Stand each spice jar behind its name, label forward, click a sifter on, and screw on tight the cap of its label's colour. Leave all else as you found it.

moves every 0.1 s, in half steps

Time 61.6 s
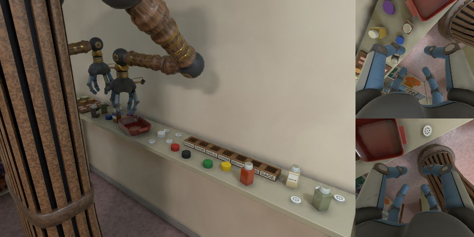C523 R428618559500600500467500406061t500459679i540500679m500540679r460500679e513546499 L378610626500600500573500431075t500547679i547500679m500453679r453500679e299547557

B501503500
B502507501
B502513501
B503518501
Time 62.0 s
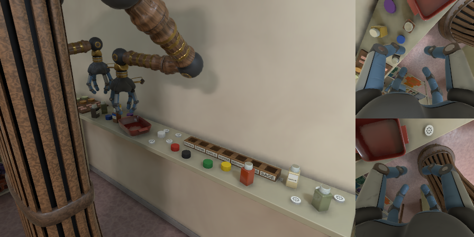C523 R427618562500600500467500406061t500459679i540500679m500540679r460500679e511546502 L376610628500600500573500432075t500547679i547500679m500453679r453500679e297547559

R496500500 B505523501
B506528502
B507532502
B507536503
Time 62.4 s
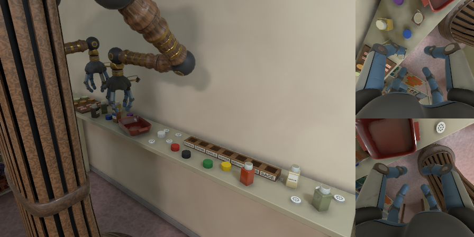C523 R418618572500600500467500405061t500459679i540500679m500540679r460500679e504546512 L367611638500600500573500432075t500547679i547500679m500453679r453500679e289547569

L500498496 B508539503
B509542503
B509545503
B509548504
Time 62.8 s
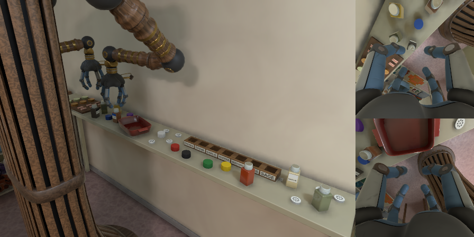C523 R406618588500600500468500405061t500459679i540500679m500540679r460500679e492546529 L354611653500600500574500433075t500547679i547500679m500453679r453500679e277547583

B510550504
B511551503
B511552503
B510553504
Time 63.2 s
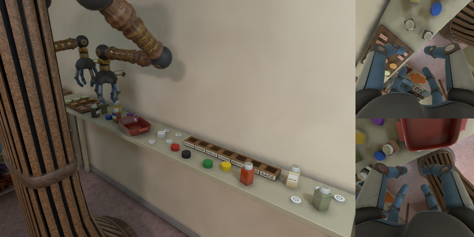C523 R391618607500600500469500405061t500459679i540500679m500540679r460500679e478546549 L339611672500600500575500433075t500547679i547500679m500453679r453500679e262547601

B510552504
B510551503
B510550504
B510548504
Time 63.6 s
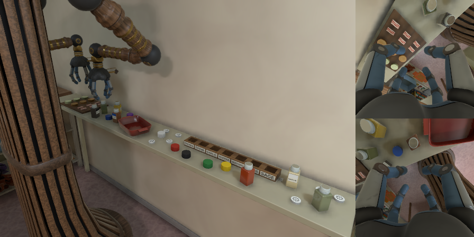C523 R375618626500600500471500404061t500459679i540500679m500540679r460500679e463547569 L322611690500600500575500434075t500547679i547500679m500453679r453500679e247547618

B510545503
B509543503
B508540503
B507536502
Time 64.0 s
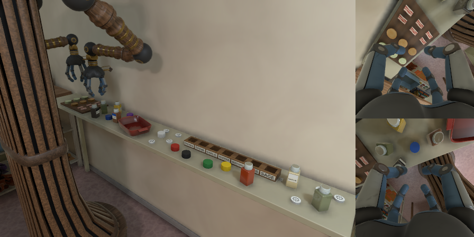C523 R362618642500600499472499404061t500459679i540500679m500540679r460500679e450547585 L308611706500600500576500435075t500547679i547500679m500453679r453500679e234547633

B507532502
B506528502
B505523502
B503518501
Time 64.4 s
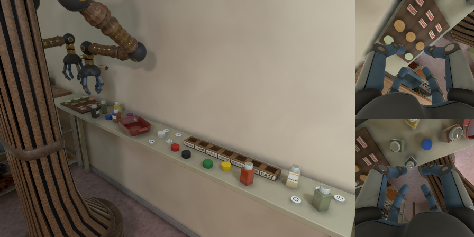C523 R353618652500600499472500404061t500459679i540500679m500540679r460500679e442547596 L299611716500600500576500436075t500547679i547500679m500453679r453500679e225547642

B503514501
B502509501
hold
hold
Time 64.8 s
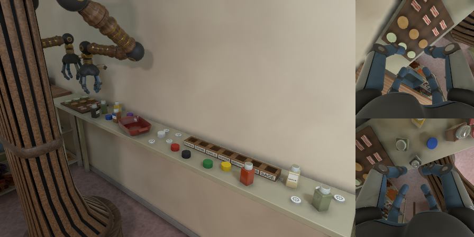C523 R350618656500600499472499404061t500459679i540500679m500540679r460500679e439547600 L296611719500600500577500436075t500547679i547500679m500453679r453500679e222547645

hold
hold
hold
hold
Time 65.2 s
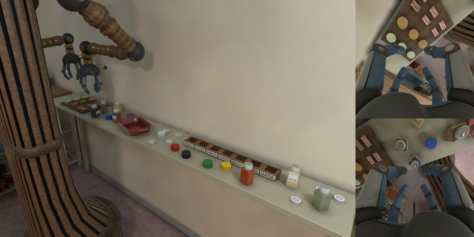C523 R351618655500600500472500404061t500459679i540500679m500540679r460500679e439547600 L297610719500600500577500436075t500547679i547500679m500453679r453500679e222547645

R500504498 L498504498
R500516496e498516502 L500514496e501518504
R500532496e498534502 L503530494e501536504
R500542496e496544501 L502542496e503544504
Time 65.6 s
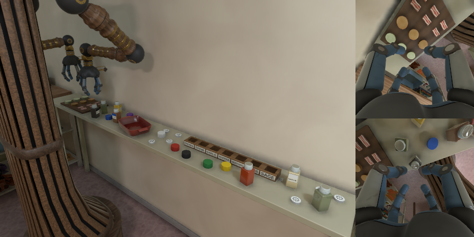C523 R351623655500600500472500404061t500459679i540500679m500540679r460500679e439551600 L296615719500600500577500436075t500547679i547500679m500453679r453500679e222551645

R500546498e496542501 L500546498e504544502
R500546496e496542501 L500546498e504544502
R500538496e498540502 L499538496e501540504
R500522496e499532506 L499522496e499532506
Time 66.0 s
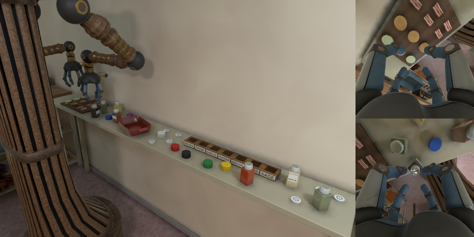C523 R351633655500600500472500404061t500459679i540500679m500540679r460500679e439560599 L296625719500600500577500436075t500547679i547500679m500453679r453500679e222561645

R500506496
hold
hold
hold
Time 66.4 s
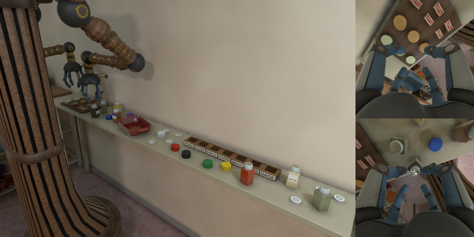C523 R351634655500600500472500404061t500459679i540500679m500540679r460500679e439562600 L296626719500600500577500436075t500547679i547500679m500453679r453500679e222563645

hold
R500506498t500506500i495500500m500495500r505500500
R502514498
R504524497t500506500i494500500m500494500r506500500
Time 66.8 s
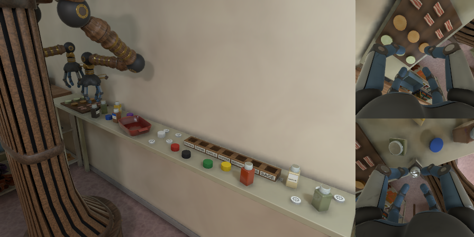C523 R351636655500600500472500404052t500465679i536500679m500536679r464500679e439563599 L296626719500600500577500436075t500547679i547500679m500453679r453500679e222563645

R504532497t500506500i494500500m500494500r506500500
R502534496t500506500i494500500m500494500r506500500
R502532496t500506500i494500500m500494500r506500500
R500524498t500506500i494500500m500494500r506500500
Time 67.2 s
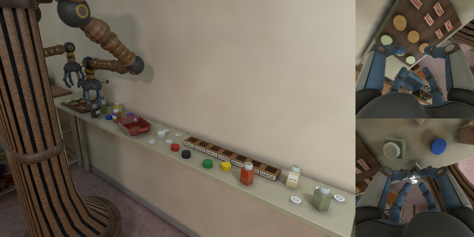C523 R352644655500600499472499404038t500472679i529500679m500529679r471500679e438565598 L296626719500600500577500436075t500547679i547500679m500453679r453500679e222563645

R500516498t500506500i494500500m500494500r506500500
R500508496t500506499i494500499m500494499r506500499
Rt500506499i494500499m500494499r506500499
Rt500502499i498500499m500497499r503500499
Rt500506497i492500496m500491496r509500496
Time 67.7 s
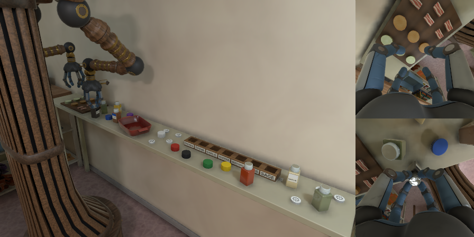C523 R352645655500600500472500404029t500476680i525500679m500525680r475500680e438566597 L296626719500600500577500436075t500547679i547500679m500453679r453500679e222563645

Rt500511494i485500492m500484492r515500492
Rt500513493i482500490m500481489r519500490
Rm500481490r518500490
hold
hold
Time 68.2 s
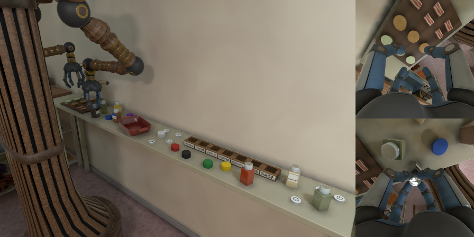C523 R352646655500600500472500404027t500477679i523500678m500524679r476500679e438566597 L296626719500600500577500436075t500547679i547500679m500453679r453500679e222563645

R500492496
R505482495
R518462486500504500500
R535442476500510500500
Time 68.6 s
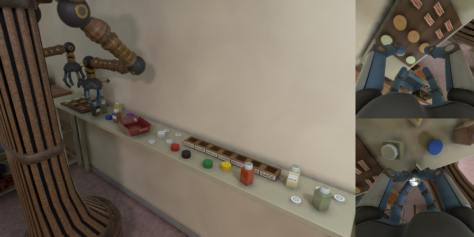C523 R354640653500600500470500405027t500477679i523500678m500524679r476500679e440565596 L296626719500600500577500436075t500547679i547500679m500453679r453500679e222563645

R559428461500516500500
R579422447500520500500
R590422441498522500500
R594428439498524500500e578480443
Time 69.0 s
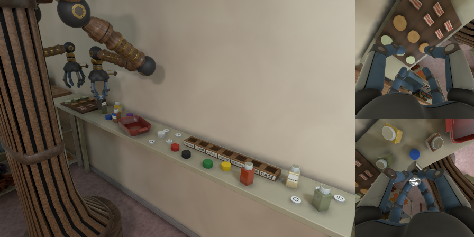C523 R372623642499600501455500411027t500477679i523500678m500524679r476500679e456564585 L296626719500600500577500436075t500547679i547500679m500453679r453500679e222563645

R594448437498526498500e587456448
R596470437498526498500e583462436
R596486437496524500500e569486416
R597494435496524500500e558498402
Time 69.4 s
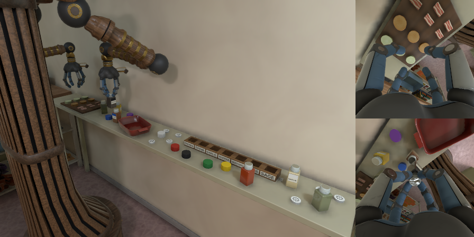C523 R393617629499600501439500421027t500477679i523500678m500524679r476500679e474558568 L296626719500600500577500436075t500547679i547500679m500453679r453500679e222563645

R597498435498526500500e551496397
R594500437498526500500
R594500437498524498500
R596498437498524498500
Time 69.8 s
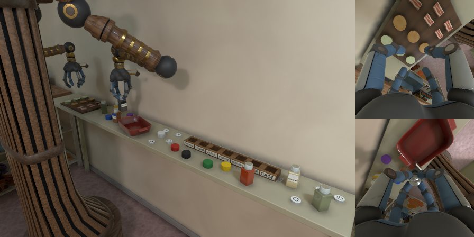C523 R414617615500600501425500434027t500477679i523500678m500524679r476500679e485557543 L296626719500600500577500436075t500547679i547500679m500453679r453500679e222563645

R596498437498526500500
R597500435498526500500
R597500435498524498500
R594498437498524498500
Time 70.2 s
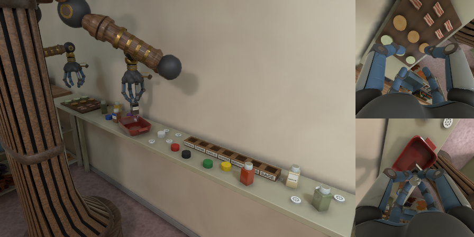C523 R436617601500600500413500450027t500477679i523500678m500524679r476500679e490552515 L296626719500600500577500436075t500547679i547500679m500453679r453500679e222563645

R594498437498524500500e497480391
R594498437500524500500i483499492r517501491
R594498437500526500500
R594500437498526500500
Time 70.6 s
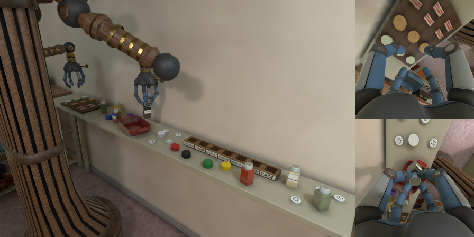C523 R457617587499600500405499468027t500477679i523500679m500524679r476500679e488547490 L296626719500600500577500436075t500547679i547500679m500453679r453500679e222563645

R594502439498524498500
R594502439500524498500
R594504437500524500500
R594508437500524500500
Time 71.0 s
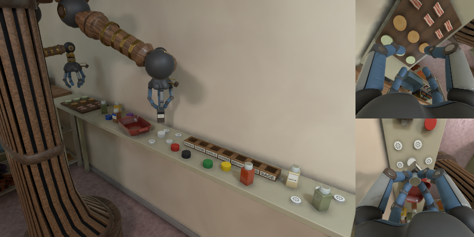C523 R478619574499600500401499486027t500477679i523500679m500524679r477500679e483542471 L296626719500600500577500436075t500547679i547500679m500453679r453500679e222563645

R592510439500526498500e470494446
R594512439500526498500
R594516439500524498500
R592518439498524498500
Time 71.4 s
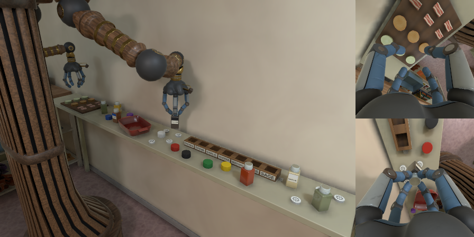C523 R499622560499600500400499506027t500477679i523500679m500524679r477500679e476540460 L296626718500600500577500436075t500547679i547500679m500453679r453500679e222563645

R592520439498526498500
R592520439500524498500
R592520437500524498500
R592518437500524498500
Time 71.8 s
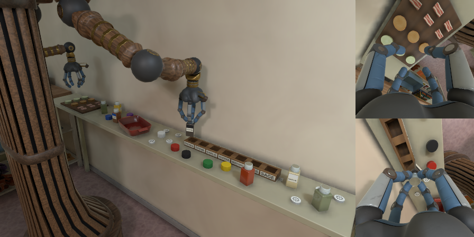C523 R521628546499600500403499525027t500477679i523500679m500524679r477500679e473540456 L297626719500600500577500436075t500547679i547500679m500453679r453500679e222563645

R594518439500526498500
R592518439500526498500
R592514441498524498500
R592510441498524498500e516494516
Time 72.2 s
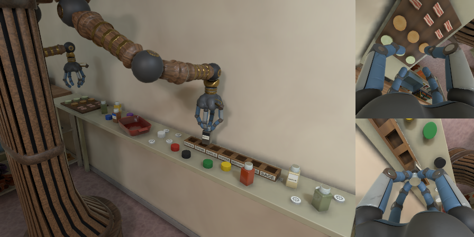C523 R542632533499600500410499543027t500477679i523500679m500524679r477500679e473541456 L297626718500600500577500436075t500547679i547500679m500453679r453500679e222563645

R592508441500524498500e518492518
R588506442500524498500e519494523
R577502451499522496500e519502527
R561500461499516496500e515508526
